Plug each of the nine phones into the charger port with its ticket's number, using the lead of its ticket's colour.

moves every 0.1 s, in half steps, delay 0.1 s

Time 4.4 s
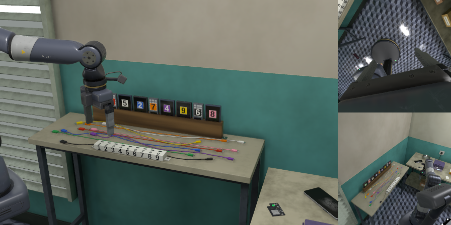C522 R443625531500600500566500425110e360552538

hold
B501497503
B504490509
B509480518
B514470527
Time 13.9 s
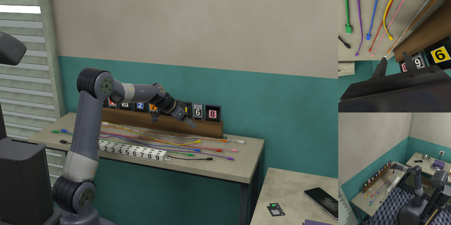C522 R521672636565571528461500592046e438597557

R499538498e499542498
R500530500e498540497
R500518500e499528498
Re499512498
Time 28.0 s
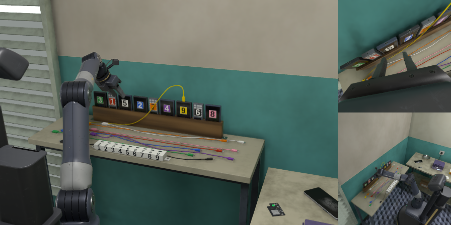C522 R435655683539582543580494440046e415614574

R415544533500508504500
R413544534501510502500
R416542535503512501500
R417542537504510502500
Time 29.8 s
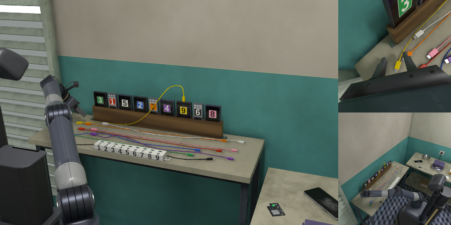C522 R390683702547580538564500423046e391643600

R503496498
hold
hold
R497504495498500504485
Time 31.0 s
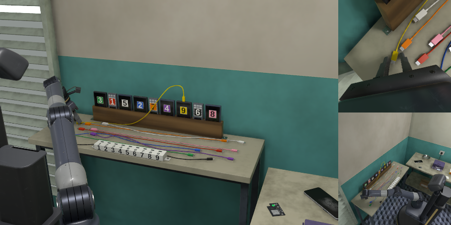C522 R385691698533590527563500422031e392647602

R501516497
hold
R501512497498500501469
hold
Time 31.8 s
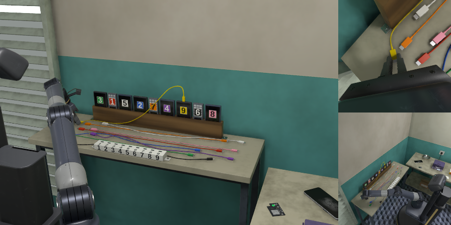C522 R385693698533590527563501423015e392646602

R500502493
R496494486
R488492465
R481492446
R479494438
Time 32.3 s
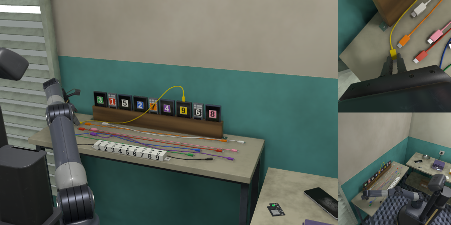C522 R383692693533591527563500423015e392638596

R482500448
R489508467
R496512486
R500510496
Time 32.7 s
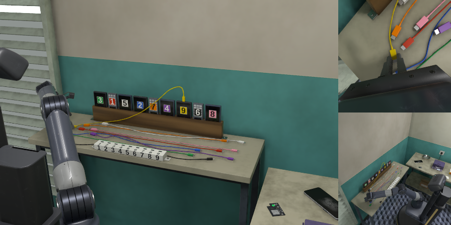C522 R379693684533590527563501423015e392631590

hold
hold
R502498499500500500500
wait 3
R502498499500500500510
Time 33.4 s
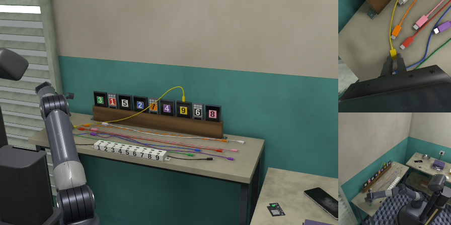C522 R379693684533590528563501423015e391631590

R502498499500500500508
hold
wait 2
R501494497
R500488496498502501523
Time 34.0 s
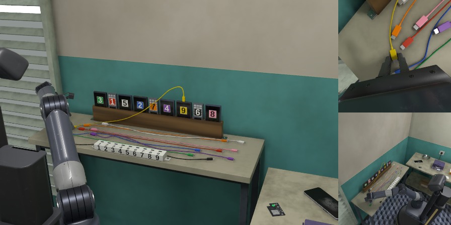C522 R379693684533590527563500423023e391631590

R501484497495504508500
R504484500492508517500
R507484500491512524500
R507486500489514528500
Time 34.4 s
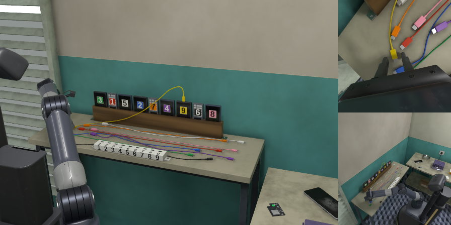C522 R379690684528593523561501421041e393632592

R508488498487516529500
R506490499487516529500
R507488500489516528500
R507488500489514528500
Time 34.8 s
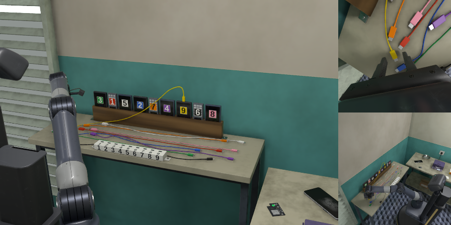C522 R381687685507599511549506413046e399636597

R509488499487514529500
R507488500487514529500
R507488500487516529500
R506488499487516529500
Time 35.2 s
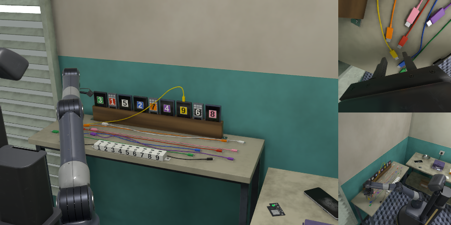C522 R382685685489599503539507408046e404639601

R506490499489514528500
R507488500488516531500
R509488499487516529500
R509488499489514528500
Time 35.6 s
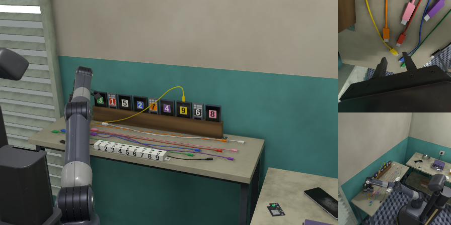C522 R384683685465593496525505403046e412645605

R506488499489514528500
R506490499490514525500
R504492500493510519500
R503492498496506512500
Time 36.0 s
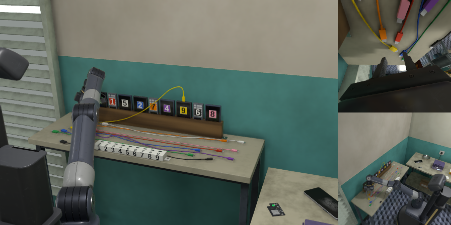C522 R385681686447584493514501401046e417646606

R503496498497504507500
hold
hold
hold
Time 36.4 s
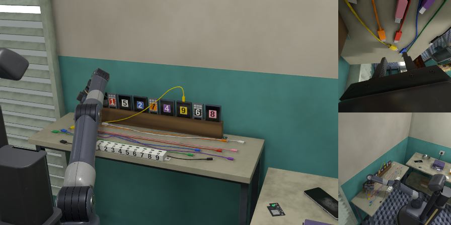C522 R385681686443582493512500401046e418646606

R495506496500498500486
R491516496
R483530499
R478538499
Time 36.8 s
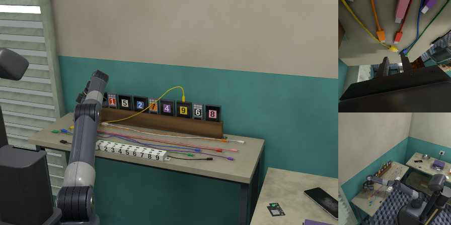C522 R383685686443582492513500401032e417646606

R483534499
R489522497
R496510498
hold
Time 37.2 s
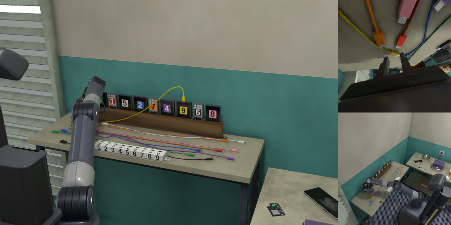C522 R380690686443582492513500401032e415645606

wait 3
R501500497
R501504497
R501504497
R501504497
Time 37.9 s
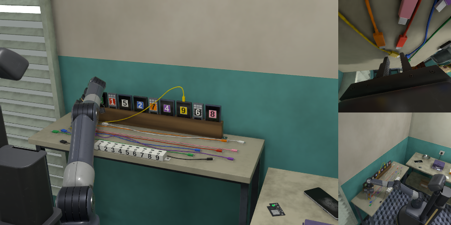C522 R380691686443582493513500401032e415645606

R501506497
R501506497
R502506499
R502506499
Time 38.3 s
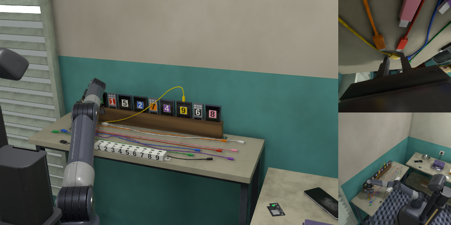C522 R380692686443582492513500401032e415645606

R501498497
hold
hold
R502498499
hold
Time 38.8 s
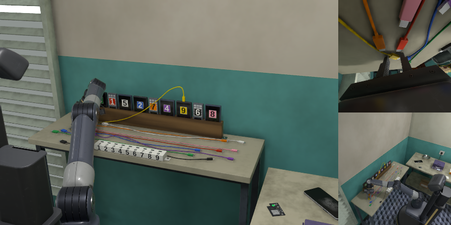C522 R380692686443582492513500401032e415645606

hold
R501498497500500500468
hold
hold
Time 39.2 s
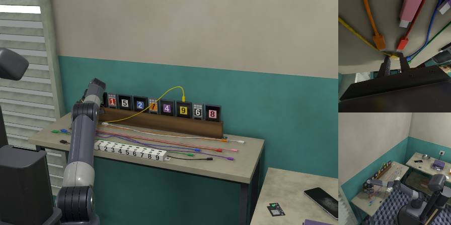C522 R380692686443582492513499401017e415645606

hold
hold
hold
hold
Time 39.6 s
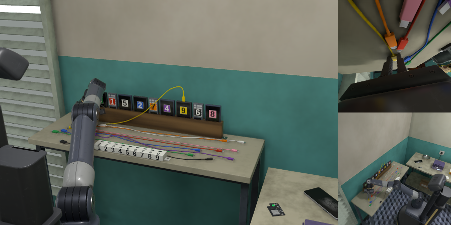C522 R380692686443582492513499401015e415645606

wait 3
R501486497
R503468493504500500500
R515448482511494495500
R530432468517490490500
R543430459522486486500
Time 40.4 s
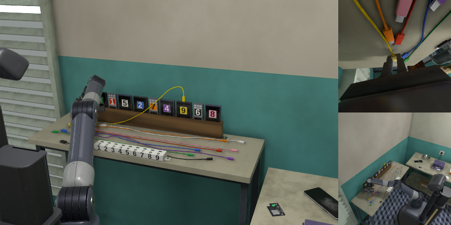C522 R382685683446584495516505401015e416637600

R552440454526484484500
R560450449528482481500
R564456447528482481500
R565466449527482483500
